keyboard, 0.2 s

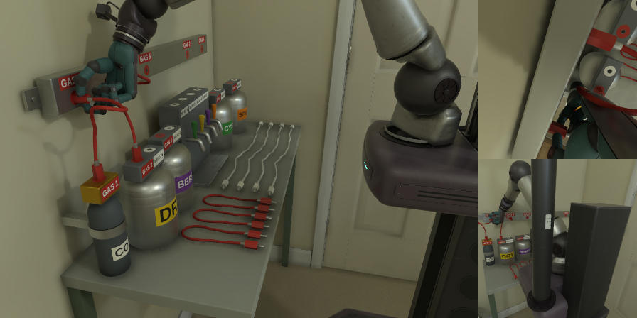R -289 171 626, -56 32 -77, 7 94 34, 2, tips 17 35 106, 18 60 108, 7 45 65, -10 43 57, -22 41 52. Base. Camera 508, 0 41 91, 100 0 0

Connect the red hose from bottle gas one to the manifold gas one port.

> z9 thumb -3 -22 7 index -5 22 8 middle 0 1 3 ring 0 -1 4 little 0 -1 4
